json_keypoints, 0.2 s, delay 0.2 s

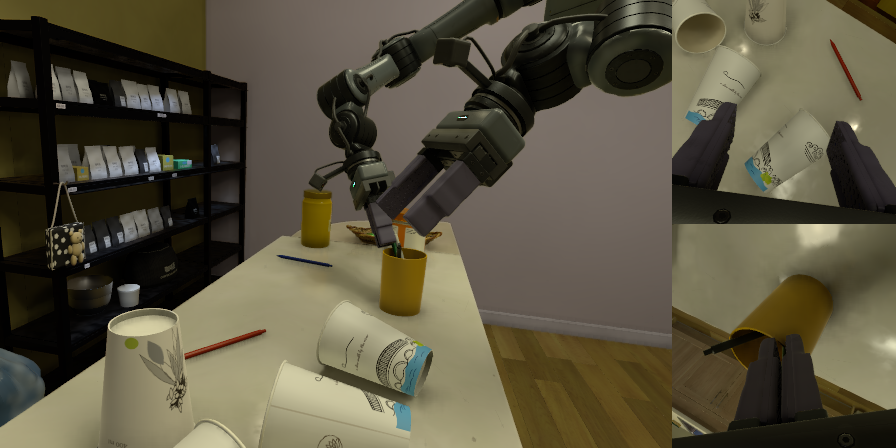R 421 -10 111, -19 51 -84, -11 -86 -50, 6. L 503 249 207, 67 0 -74, 0 -100 0, 70. Base. Camera 680 653 280, -24 -95 -21, -97 24 6
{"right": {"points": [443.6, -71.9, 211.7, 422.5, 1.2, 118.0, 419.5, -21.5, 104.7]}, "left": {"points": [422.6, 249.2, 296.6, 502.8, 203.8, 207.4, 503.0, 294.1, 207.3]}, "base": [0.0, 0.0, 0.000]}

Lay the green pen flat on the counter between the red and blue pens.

{"right": {"points": [447.3, -81.7, 228.3, 425.7, -11.2, 133.1, 423.4, -28.5, 122.9]}, "base": [-0.1, 0.0, 0.000]}
